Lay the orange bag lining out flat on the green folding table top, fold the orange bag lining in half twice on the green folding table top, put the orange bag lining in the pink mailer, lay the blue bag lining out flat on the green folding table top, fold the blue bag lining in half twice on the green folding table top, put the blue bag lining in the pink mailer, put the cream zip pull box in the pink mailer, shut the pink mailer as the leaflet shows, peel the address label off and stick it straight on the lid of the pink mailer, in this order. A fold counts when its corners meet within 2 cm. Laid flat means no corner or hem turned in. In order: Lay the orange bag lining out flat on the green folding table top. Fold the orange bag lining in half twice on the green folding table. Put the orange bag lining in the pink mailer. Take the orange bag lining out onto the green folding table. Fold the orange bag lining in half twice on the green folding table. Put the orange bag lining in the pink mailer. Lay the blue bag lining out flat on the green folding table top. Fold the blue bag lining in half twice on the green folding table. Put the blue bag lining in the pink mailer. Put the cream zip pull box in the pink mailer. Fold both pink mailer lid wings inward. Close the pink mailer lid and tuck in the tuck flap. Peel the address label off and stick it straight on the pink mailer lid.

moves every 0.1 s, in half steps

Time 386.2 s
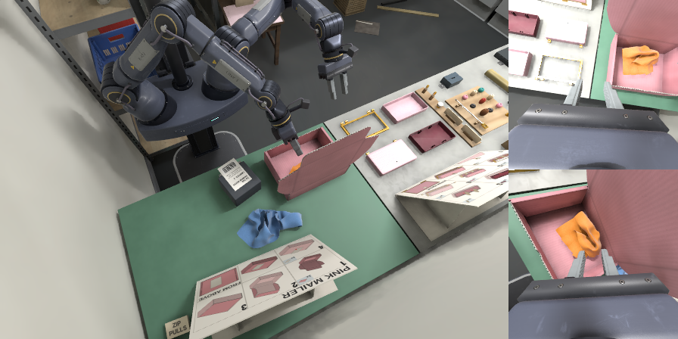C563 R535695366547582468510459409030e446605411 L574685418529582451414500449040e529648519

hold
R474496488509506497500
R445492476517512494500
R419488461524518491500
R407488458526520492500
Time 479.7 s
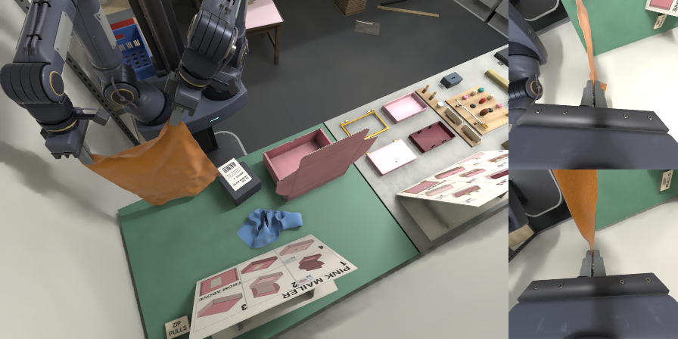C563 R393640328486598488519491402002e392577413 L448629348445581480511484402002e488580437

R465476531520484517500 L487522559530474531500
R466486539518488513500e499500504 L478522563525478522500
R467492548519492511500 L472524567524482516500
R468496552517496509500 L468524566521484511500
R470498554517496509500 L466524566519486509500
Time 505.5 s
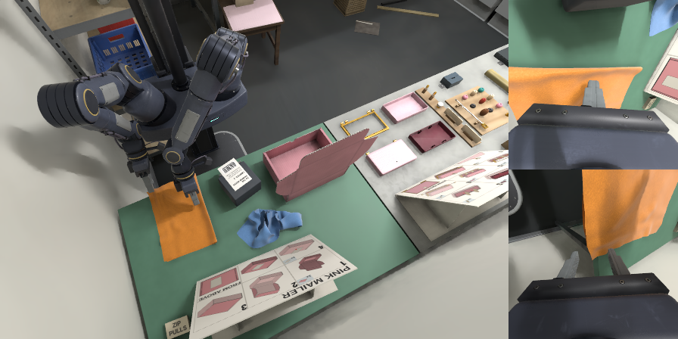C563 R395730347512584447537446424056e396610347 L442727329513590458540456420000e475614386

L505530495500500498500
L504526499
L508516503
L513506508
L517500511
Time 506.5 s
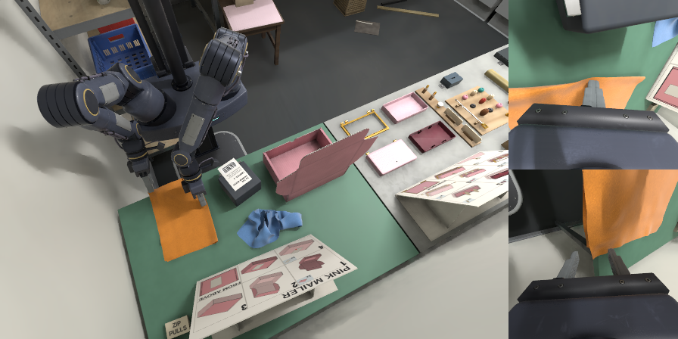C563 R395730347512584447537446424056e396610347 L447732330513590458540456419000e476617385

hold
L492486511
L483476518
L474482514
L473500504
L480516501
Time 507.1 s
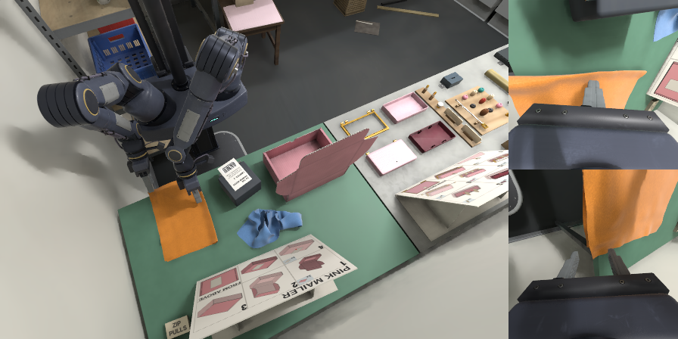C563 R395730347512584447537446424056e396610347 L443729332513590457540456419000e474615386

L494520501
L505514505
L513504508
L517500511
L517498509
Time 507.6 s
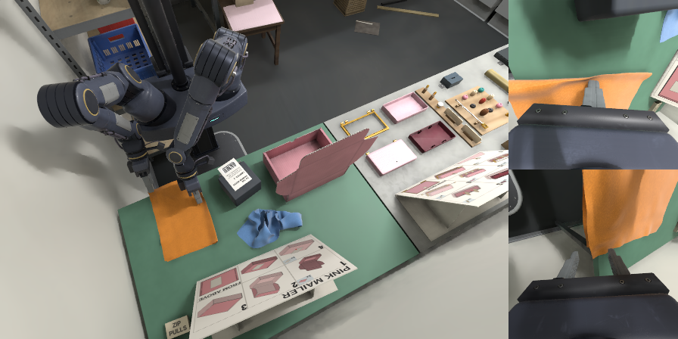C563 R395730347512584447537446424056e396610347 L443733333513590458540456419000e473616385

L515498508
L513498508
L509500507
hold
hold
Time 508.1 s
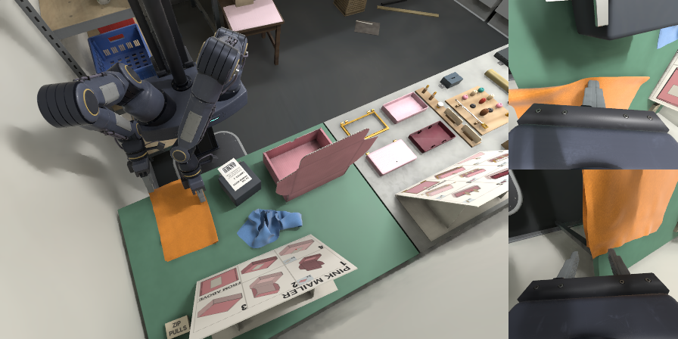C563 R395730347512584447537446424056e396610347 L446733334513590458540456419000e475616385

hold
L498500502
L496504501
L493504505
L492498513
L494482515
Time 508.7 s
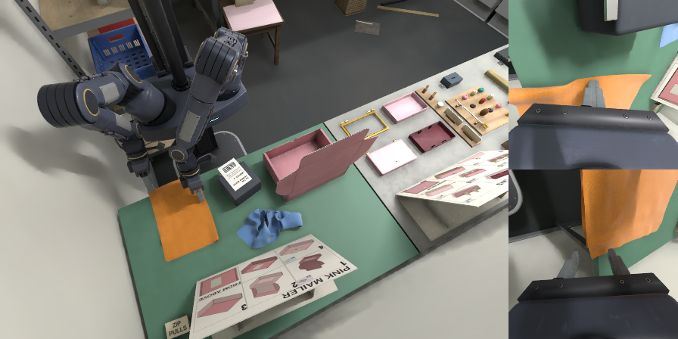C563 R395730347512584447537446424056e396610347 L445733336513590458540456419000e474616385

L494462515500500502540
L483456530493504507540
L470466550486510514540
L461480571481514519540
L457492583478518523540
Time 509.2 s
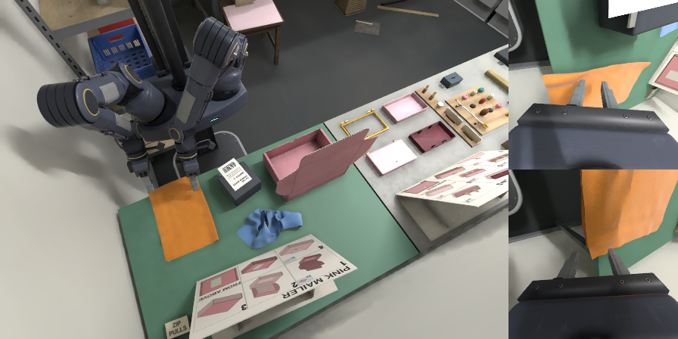C563 R395730347512584447537446424056e396610347 L438725347500585448538451421036e474607391

R503498505 L455506584478518525531
R507498505 L456520578480518525500
R511506506 L467532560483514522500
R512516502 L480540535488510514500
R511526496 L492542511
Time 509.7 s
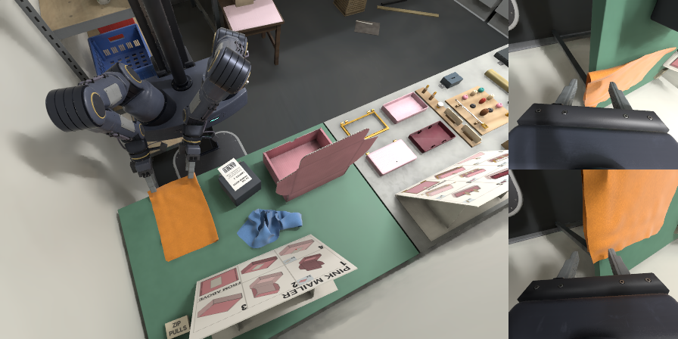C563 R397732347512584447537446424056e399612346 L430732362479575437538447424060e481621383

R510530489498500500500 L503538496498502502500
R509522483494500497500 L508522485494500499500
R511508477493500495500 L513508480490500497500
R514498476491500495500 L511496477489500494500
R513494478488500496500 L513494478489500494500
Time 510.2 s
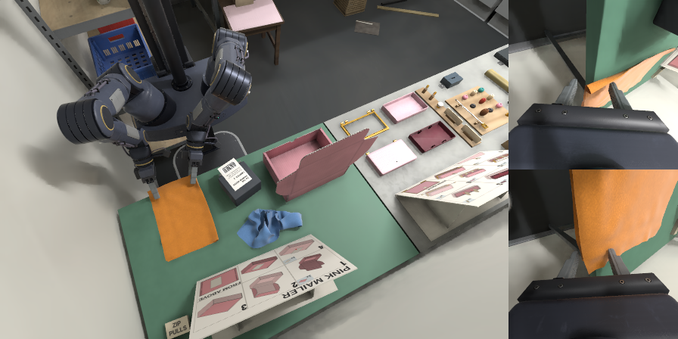C563 R400736342514580442536441427056e401619342 L432735357481571432536441428060e482628379

R510488485492500497500 L510488485490500497500
R505480491 L505482493
R503478496 L500478498
R503478496 L503480496
R505480495 L505482495
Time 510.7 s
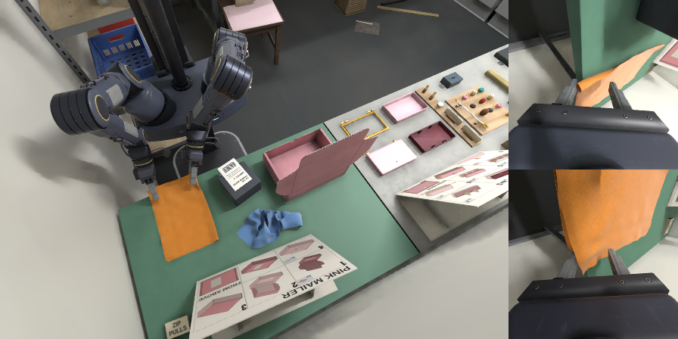C563 R401732339515579440535439429056e400614345 L433731354482569430535438430060e483625381

R505482495 L505484495
R503488496 L503488496
L502494500
hold
hold
R499502506 L499500504
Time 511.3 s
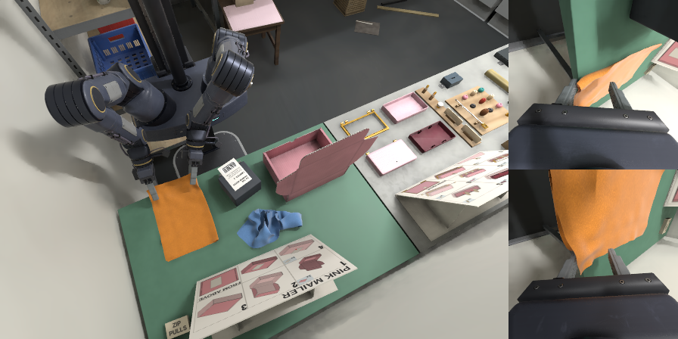C563 R402730338515579440535439429056e399610348 L433730354482569430535439430061e484623382

R497506508500500500483 L497504506500500498480
hold
hold
hold
hold
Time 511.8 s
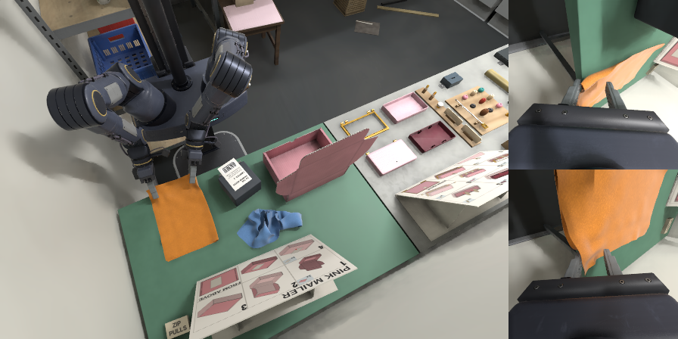C563 R401731339515579440535439429039e400612347 L432731355482570431535439428042e482623382

R502498500498500500500
L505494495
R499502506 L503498496
R499506508 L502502500
R499506508500500500482 L502502500496500499481
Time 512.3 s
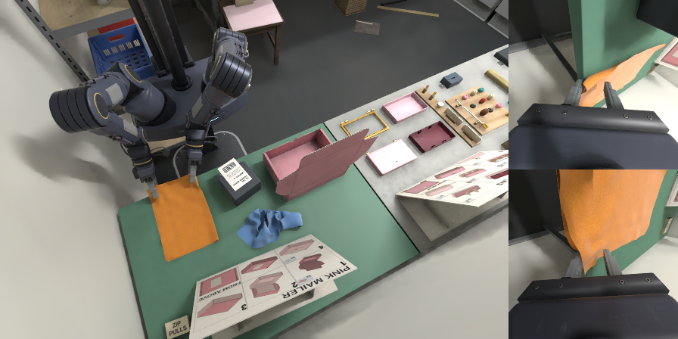C563 R401731340515578440535439429038e400613346 L432731356482570431535439429041e482624381

hold
R500500502 L500500498
hold
hold
hold
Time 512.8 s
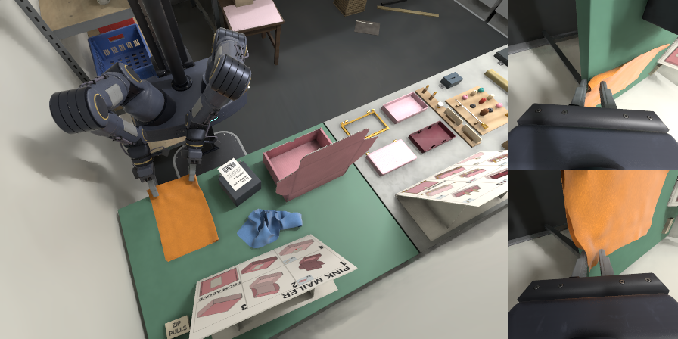C563 R401732340515579440535439429021e400614346 L432732357481571432534440428024e482625381

L506490487
hold
R500502502 L506492489
R499504506 L503496490
R499506508500500500480 L503496492494498499490
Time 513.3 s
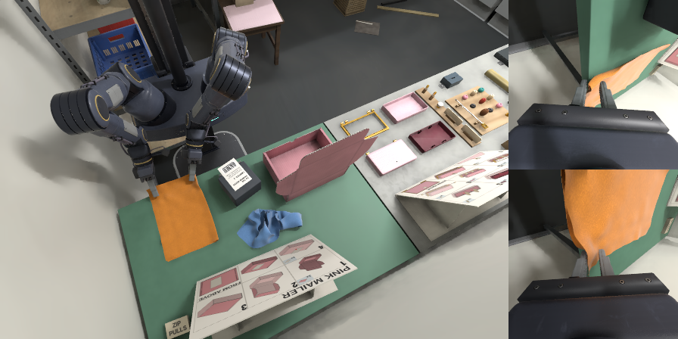C563 R401732341516578440535439429020e400614345 L432732357481571432535440428023e482625381

L503496492494498499490
L503496492494498499490
R500502500 L504494486494498499491
L506492487494498499492
L507488483492498499495
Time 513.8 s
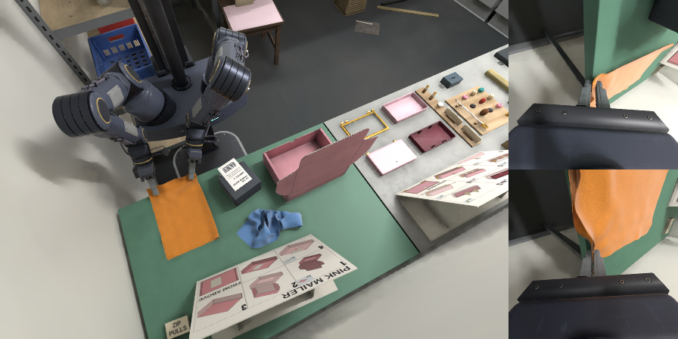C563 R400732341516578440535439429003e401616344 L431733359480571433535441427007e482626380

hold
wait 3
L504494486
L501496494
L498498502
L495500505
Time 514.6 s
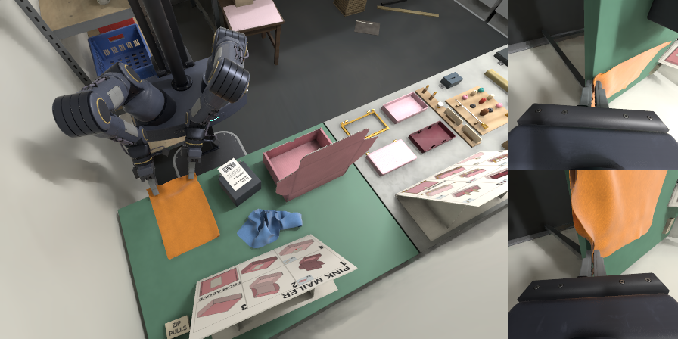C563 R400732341516579440535439429003e401616344 L431733359481570431535439429005e480627380

L495502507498500500490
R500500498 L497504508502500500500
R500496498 L497500506
R500492498 L497494506
R500486502 L499488506
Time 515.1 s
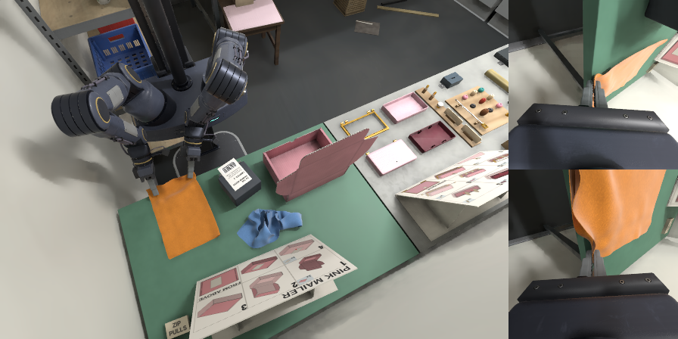C563 R400732340516578440535439429003e400615345 L430731359482568429535437431002e479627380

R499484504e488478510 L499488506
R500488502
hold
hold
hold
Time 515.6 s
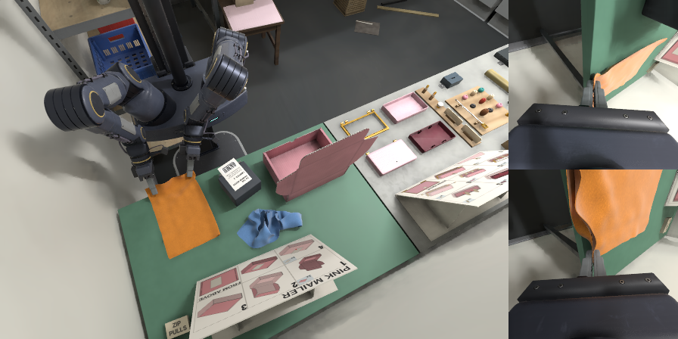C563 R400730341515579440535439429003e399612346 L430730359482569430535438430002e480625380

R502476498504500503500 L505474497506500503500
R503452492511500506500 L508450489513500506500
R503428490517500511500 L511424483519500509500
R501418490520502513500 L511416483523500511500
R503426496519502509500e458410641 L508422489521500511500
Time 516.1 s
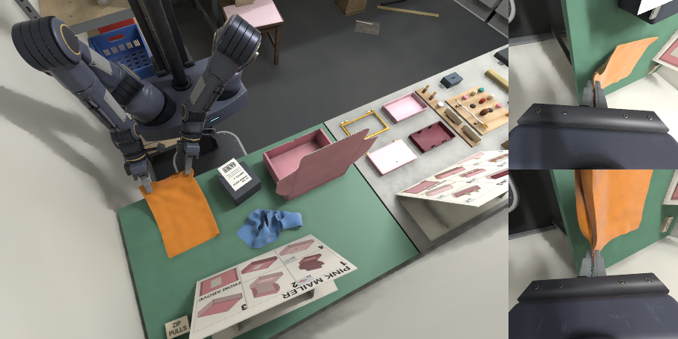C563 R401715338509586450539450422003e391589369 L432715355477577440539451422002e488607393

R503440505519500507500e481444614 L505436497517500509500
R499454506517500507500 L500450500515500506500
R502454502513500506500 L502452500515500506500
R499460504511500506500 L502460502513500506500
R499468504509500505500 L499468504509500505500
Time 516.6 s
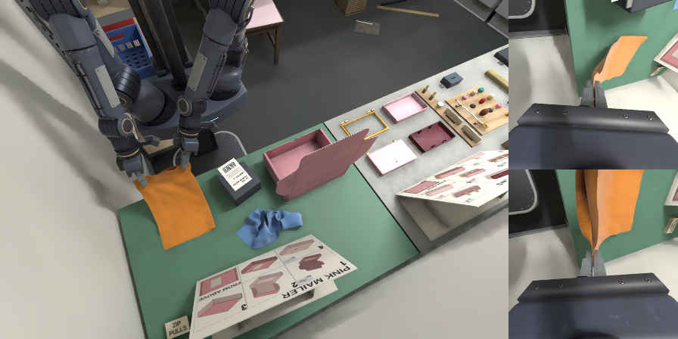C563 R401703339505592461541463417003e393579394 L433703355472582451541464416002e485591411

R497474504507500505500 L499482508510500501500e432466546
R497476504505500505500 L499480504508500501500e396464557
R497476504506500503500 L496470499503500505500e388470562
R497476504508500503500 L498468502505500505500e403482556
R499476506507500505500 L500470500505498505500e424492545
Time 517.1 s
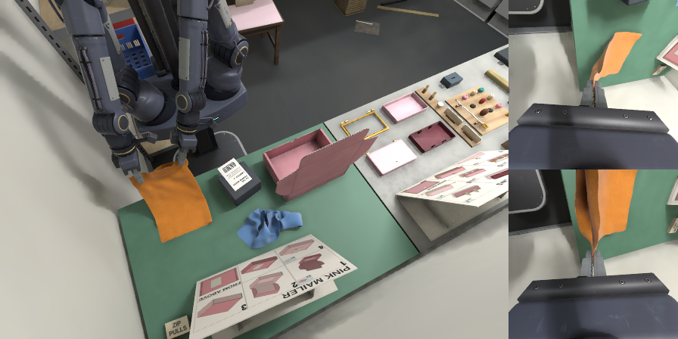C563 R400697339502594467542469415003e400579404 L432696355469584456542470414002e463583425

R499476504507500505500 L502476502506498503500e451496533
R497466508509500505500 L499466506510500503500
R494440513519500509500 L496440512519500509500
R491416521526500512500 L493414519526500512500
R486408528528500514500e527510551 L492408527528500512500
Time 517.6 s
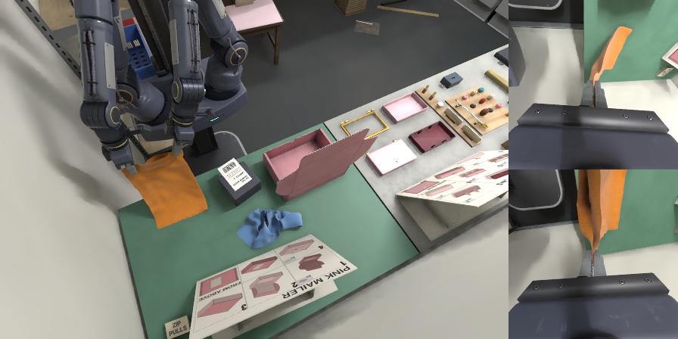C563 R399683342495598482544486411003e406580416 L431681358463587468544486411002e454581436

R483414534526500514500e520510539 L487416532526500512500
R480416539528500514500e513508532 L484418538526500512500
R479420543526500514500e505504523 L484422542526500512500
R480430539525500512500e502502514 L484430538525500512500
R483444530519500509500e501500506 L485446530519500509500
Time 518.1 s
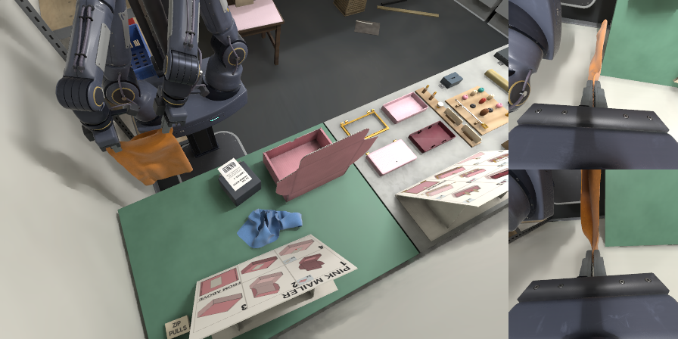C563 R394663351484599503544510411003e409581424 L427662367454588487545511411002e457579445

R489470517511500506500 L491470517
hold
hold
hold
hold
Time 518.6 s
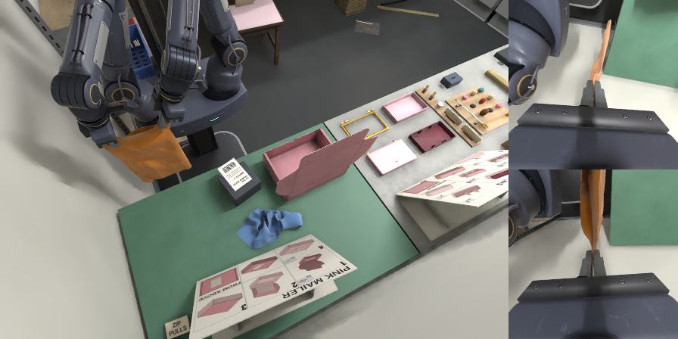C563 R393661352482598506544513411003e409581424 L427660368453588490544513411002e458578446

hold
hold
R500500502
hold
hold
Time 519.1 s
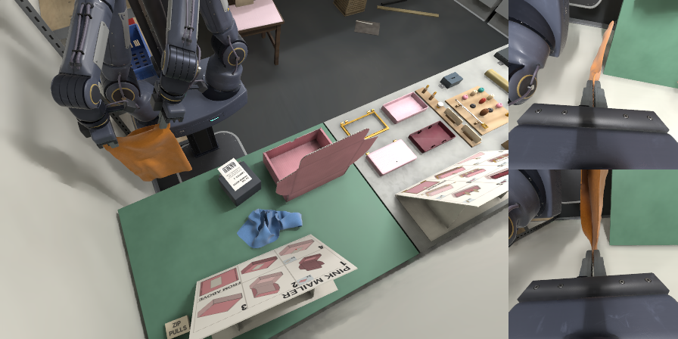C563 R393661352483598506544513411003e409581424 L427660368453588490544513411002e458578446

hold
hold
hold
hold
hold
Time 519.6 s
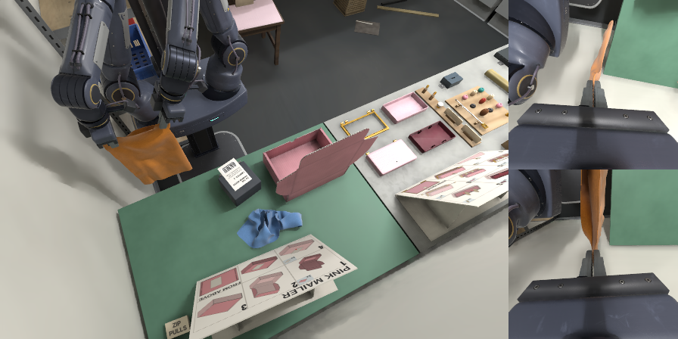C563 R393661352483598506544513411003e409581424 L427660368453588490544513411002e458578446

hold
hold
hold
hold
hold
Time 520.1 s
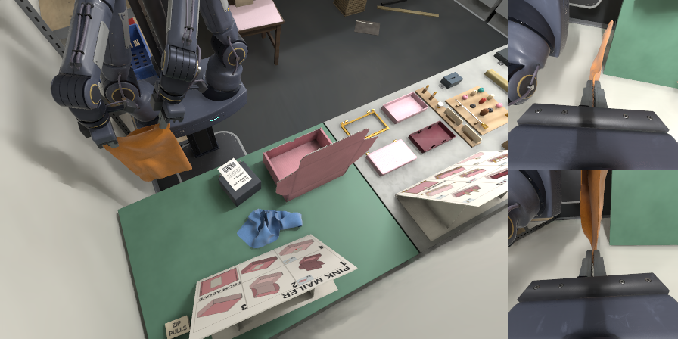C563 R393661352483598506544513411003e409581424 L427660368453588490544513411002e458578446

hold
hold
hold
hold
hold
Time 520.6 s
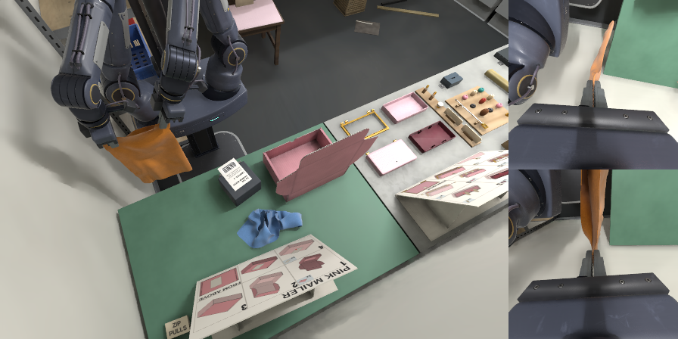C563 R393661352483598506544513411003e409581424 L427660368453588490544513411002e458578446

hold
hold
hold
hold
hold
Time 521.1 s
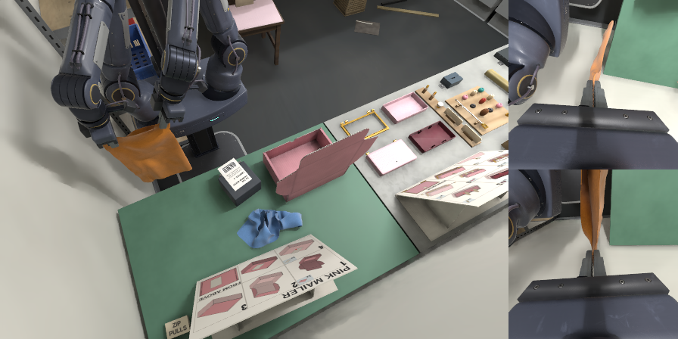C563 R393661352483598506544513411003e409581424 L427660368453588490544513411002e458578446

hold
hold
R499528506 L499528506
R499560508 L497560508
R497590510e513502470 L495590507
R499606508e517502456 L495604505
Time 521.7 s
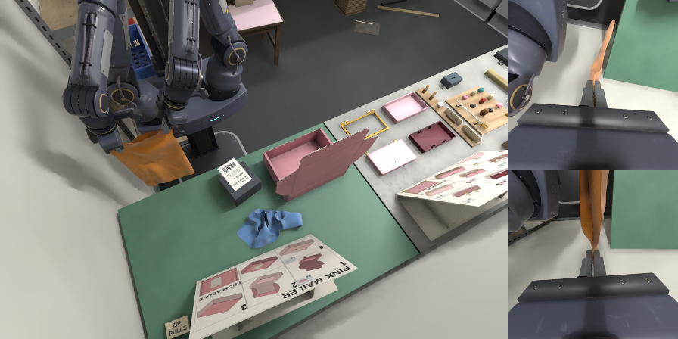C563 R393672353482598507544514411003e410581421 L426670368453588490544513411002e456579442

R501614504496500497500e519504444 L500612502496500499500
R507612495491500495500e516506434 L505612493490500497500
R513606480483500491500e514508423 L511608477485500494500
R520604465479500491500e509512412 L518604464481500491500
R528584446477500490500e505516412 L526584445479500489500
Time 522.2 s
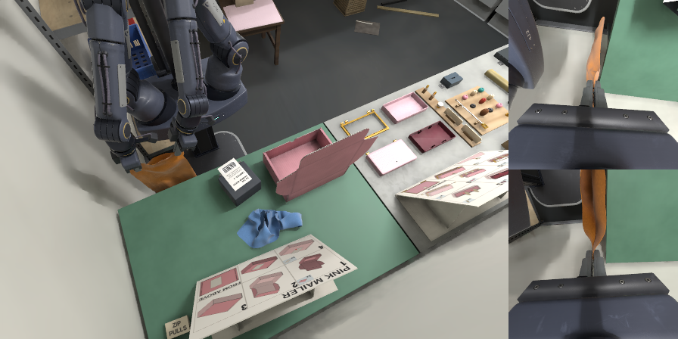C563 R395701350487599498544504410003e415584401 L428699364456588482544504410002e451586424

R537562431477500489500e502520417 L537564431479500489500e503536428
R540534421481500489500e504520434 L540536421481500491500e507532440
R543518415483500491500e508520447 L543518417483500493500e510530449
R545506414485500494500e513520457 L543506415485500494500e511526457
R545500416487500494500e514522462 L543502415487500494500e510526459
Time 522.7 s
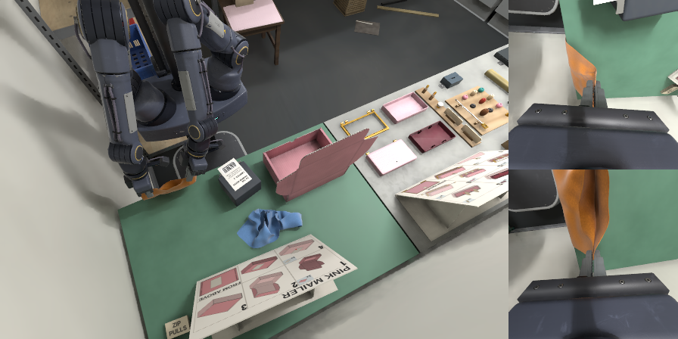C563 R406711330494598482544487411003e417589385 L438710344463588469544487411002e453595408

R540496421489500494500e515522468 L540498423489500494500e507526465
R537494429491500495500e516522472 L537494431490500497500e507524469
R534492432491500495500e516522474 L534492432492500497500
R534490432492498497500 L534490432492500497500
R534490434492498497500 L532490436492498497500
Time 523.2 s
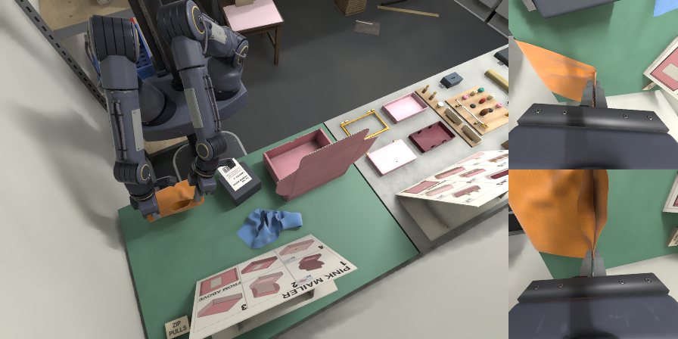C563 R415710310498597475543478413003e422595378 L447709325466586462543479412002e454601400

R529490444494500497500 L531490444494498497500
R519492466 L517494466
L508496489
L500498502498500500500
R499498504
